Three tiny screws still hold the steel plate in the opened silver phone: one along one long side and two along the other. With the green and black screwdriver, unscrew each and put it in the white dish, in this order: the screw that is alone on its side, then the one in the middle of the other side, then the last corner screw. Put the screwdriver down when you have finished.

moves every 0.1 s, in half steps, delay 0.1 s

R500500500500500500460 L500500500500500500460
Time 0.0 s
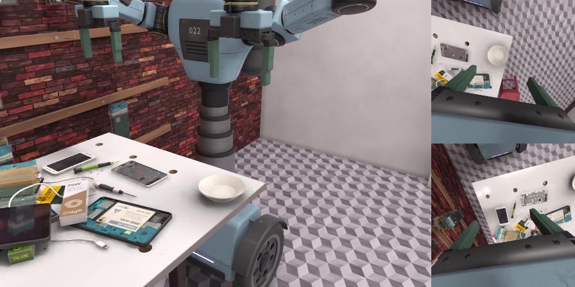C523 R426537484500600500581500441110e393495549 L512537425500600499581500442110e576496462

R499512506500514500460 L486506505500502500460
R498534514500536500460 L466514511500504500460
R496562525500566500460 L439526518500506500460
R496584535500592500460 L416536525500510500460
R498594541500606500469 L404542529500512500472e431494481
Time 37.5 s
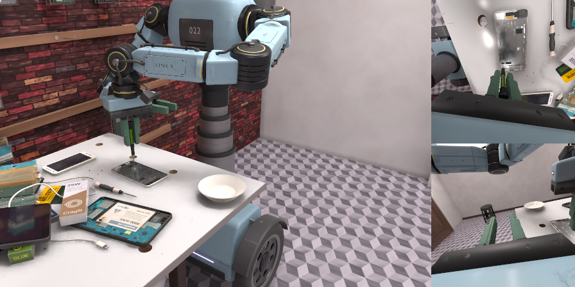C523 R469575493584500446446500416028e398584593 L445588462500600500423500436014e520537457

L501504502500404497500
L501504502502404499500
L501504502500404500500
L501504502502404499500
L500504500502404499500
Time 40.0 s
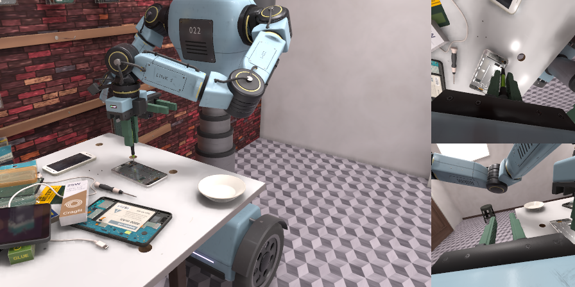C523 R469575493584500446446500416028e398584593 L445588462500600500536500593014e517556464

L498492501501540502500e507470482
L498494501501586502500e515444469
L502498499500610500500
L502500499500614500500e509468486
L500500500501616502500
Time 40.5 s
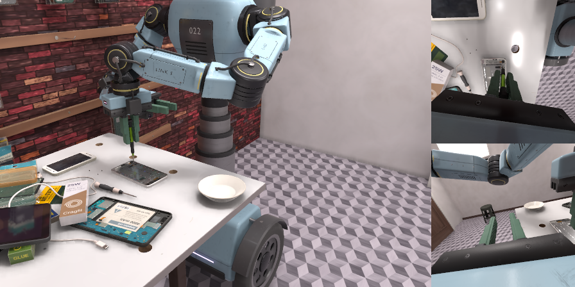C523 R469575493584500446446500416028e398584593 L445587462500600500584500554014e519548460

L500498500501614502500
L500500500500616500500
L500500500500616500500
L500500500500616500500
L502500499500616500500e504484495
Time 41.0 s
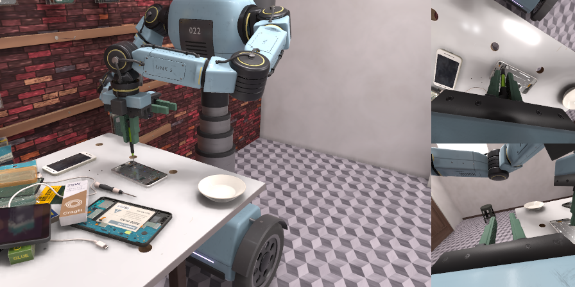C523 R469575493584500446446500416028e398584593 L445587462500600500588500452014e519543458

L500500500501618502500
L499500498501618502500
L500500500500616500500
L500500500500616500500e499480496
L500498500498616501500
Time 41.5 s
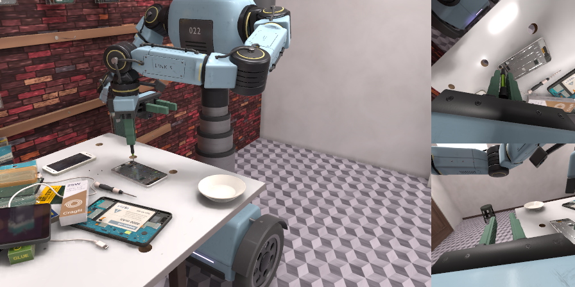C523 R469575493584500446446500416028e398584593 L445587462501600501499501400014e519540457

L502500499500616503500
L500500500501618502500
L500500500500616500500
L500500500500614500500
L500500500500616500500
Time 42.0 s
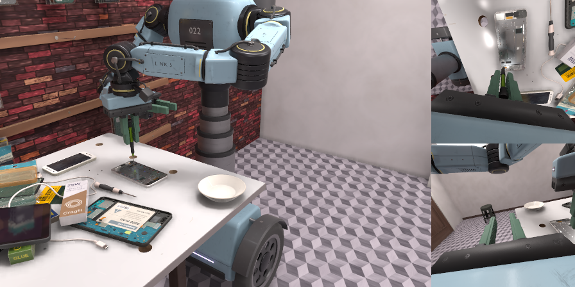C523 R469575493584500446446500416028e398584593 L445587462500600500412500453014e520537457

L500500500500616503500e502484496
L498500501500616503500
L500500500500618500500
L500502500500616500500
L500502500501616502500
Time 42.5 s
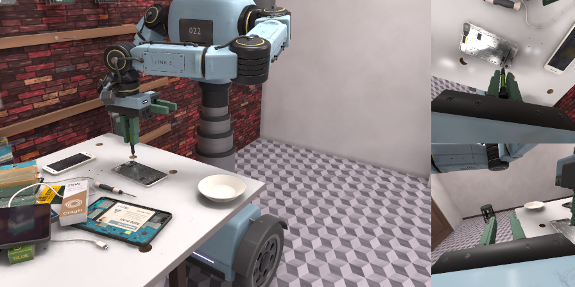C523 R469575493584500446446500416028e398584593 L445587462500600500417501555014e520534456

L500502500501614502500
L500500500500576500500
L500500500500532500500
hold
hold
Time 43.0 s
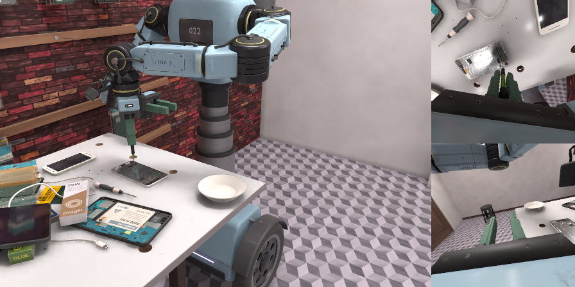C523 R469575493584500446446500416028e398584593 L445587462500600500469500595014e520533456

L500500497500500500500
hold
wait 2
L499502498
L499506498
L500508500500480500500
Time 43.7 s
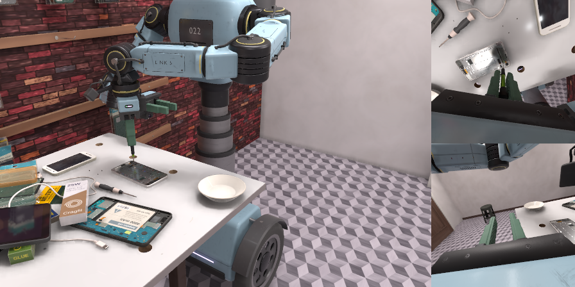C523 R469575493584500446446500416028e398584593 L445587461500600500469500595014e520533456

L500506500500444500500
L500506500500416500500
L500504500499406498500
L501504502499406498500
L501504502500406500500
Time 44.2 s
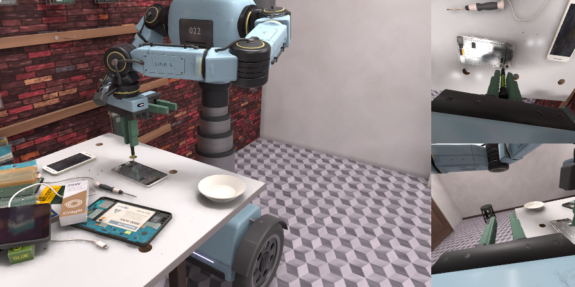C523 R469575493584500446446500416028e398584593 L445588461500600499420501561014e520535456

L502504499500406500500
L502504499502406499500
L500504500502404499500
L501504502500404500500
L501504502499406498500
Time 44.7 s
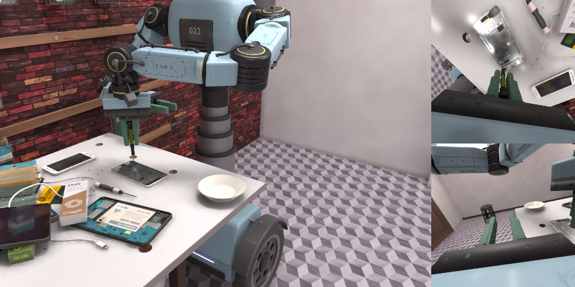C523 R469575493584500446446500416028e398584593 L445588461500600500402500478014e520538457

L500504500499406498500
L500504500502406499500
L501504502500406500500
L500504500500406500500
L498504501500406500500
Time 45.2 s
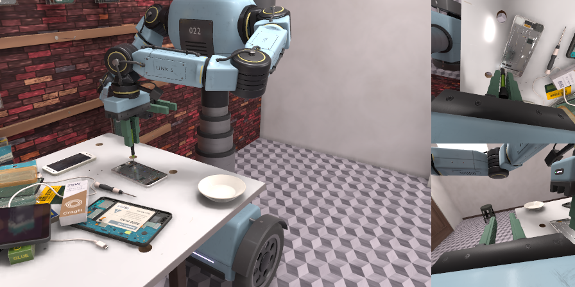C523 R469575493584500446446500416028e398584593 L445588461500600500453500412014e520541458

L500504500500406500500
L500504500500406500500
L500504500500406500500
L500504500502406499500
L500504500502406499500
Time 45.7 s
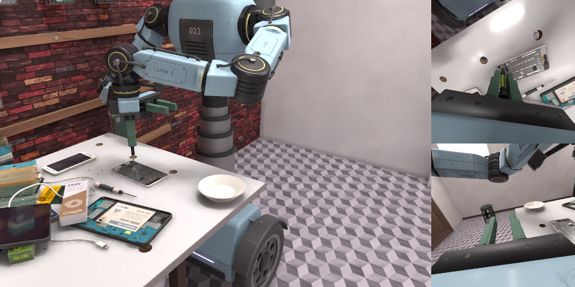C523 R469575493584500446446500416028e398584593 L445588461500600500536500407014e520545459

L498504501499406498500
L498502501499404498500
L498504501500404500500
L500504500500406500500
L500504500500406500500
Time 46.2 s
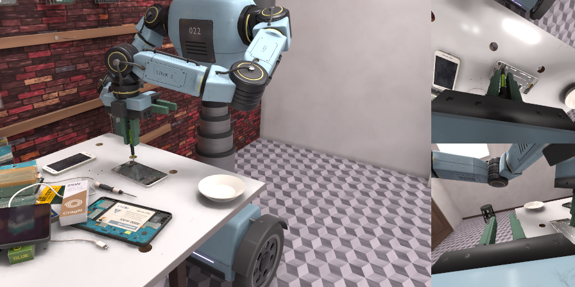C523 R469575493584500446446500416028e398584593 L445588462500600500594500467014e519550461

L500502500500406500500
L500504500500406500500
L497504500500406500500
L497502500500406500500
L499502498500406500500
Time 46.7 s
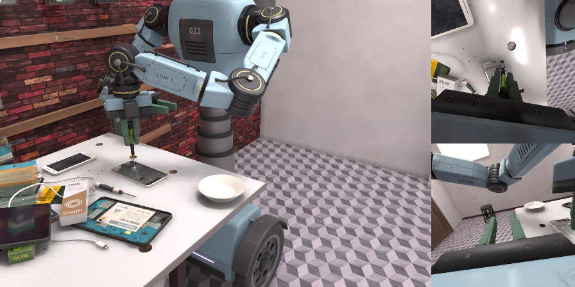C523 R469575494584500446446500416028e398584593 L445588462500600500586500551014e517555464

L500504500500406500500
L500504500500420500500
L500504500499456498500
hold
hold
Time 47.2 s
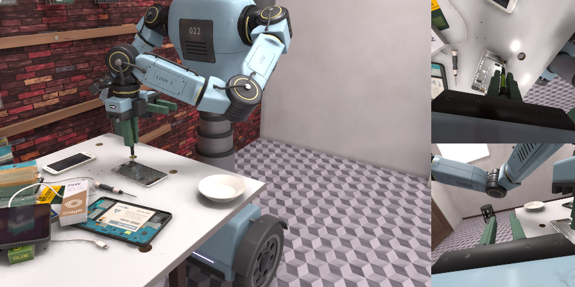C523 R469575493584500446446500416028e398584593 L445588462500600500540500592014e515560467

L500502500e505492494
Le506488491
L500500500
Le504490492
L500498500
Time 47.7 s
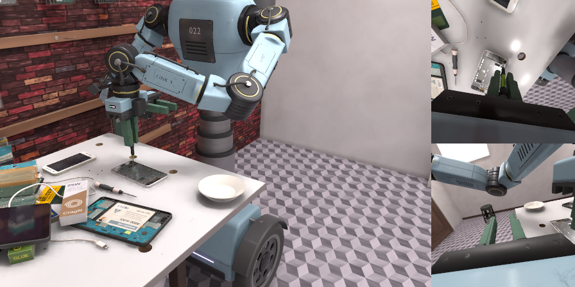C523 R469575493584500446446500416028e398584593 L445588462500600500540500592014e516558466

L499496498e506486491
Le506484491
L500496500
hold
L500496500
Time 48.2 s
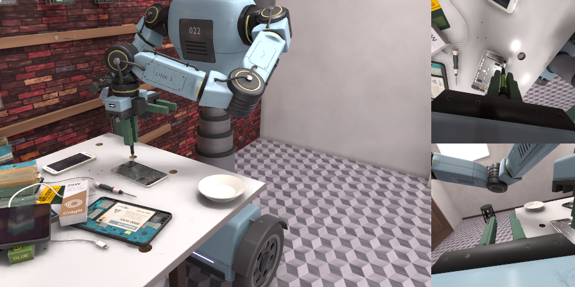C523 R469575493584500446446500416028e398584593 L445587461500600500540500592014e517555464

hold
L500496500
L500494500
L500492500e501490494
L500488500e501484492
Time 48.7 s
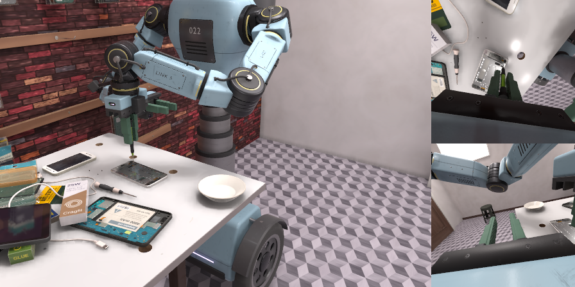C523 R469575493584500446446500416028e398584593 L445586461500600500540500592014e517555464

L500484500e503482490
L500484500e501482492
L500486500e502484493
Le502490496
hold
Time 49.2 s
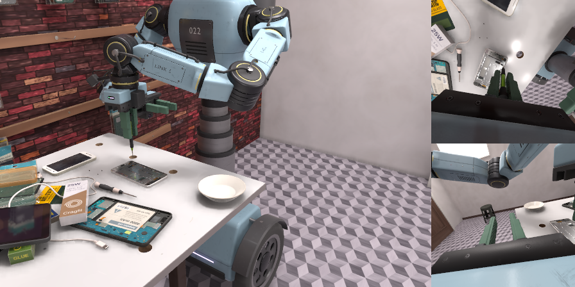C523 R469575493584500446446500416028e398584593 L445582462500600500540500592014e517550462

hold
L500486500e502484493
L501474502500506500500e504462485
L508474507501542502500e515446476
L514482512501578502500e524442475
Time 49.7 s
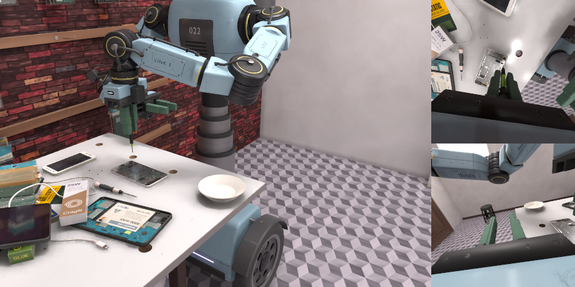C523 R469575493584500446446500416028e398584593 L445579462500600499545501589014e517546460

L519488516501600502500e523454481
L519490518500608500500e519460486
L519492518500610500500e519470488
L520492517502610499500e517484492
L522494516502610499500e518492494
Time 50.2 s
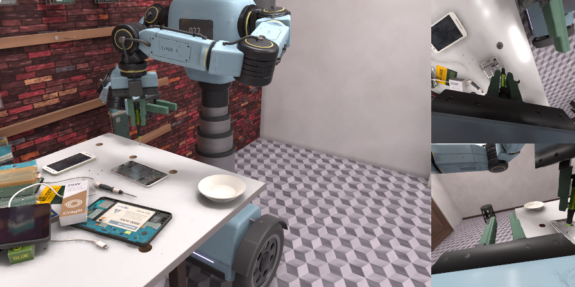C523 R469575493584500446446500416028e398584593 L450576466499600500599501515014e523534455

L520492517501612502500e518490494
L519494518501610502500
L519494518500610500500
L520492517500612500500
L520492517500612500500
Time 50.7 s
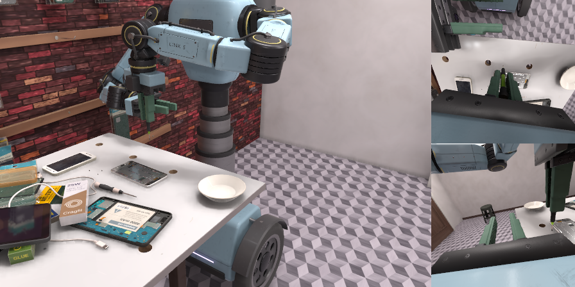C523 R469575493584500446446500416028e398584593 L455574471500600500564500423014e527532454

L520492517500610500500
L520494517500610500500
L520494517500612500500e516490495
L520492517500612500500e516490495
L519492518500610500500e510492497
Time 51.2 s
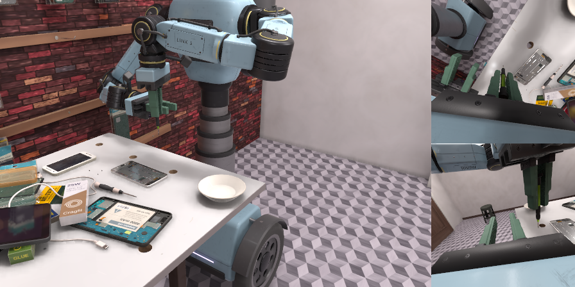C523 R469575493584500446446501416028e398584593 L461572475500600500467500406014e531531453

L519492518501610502500e513494498
L520494517501612502500e513494498
L520494517500610500500
L520494517500610500500
L519492518500610500500
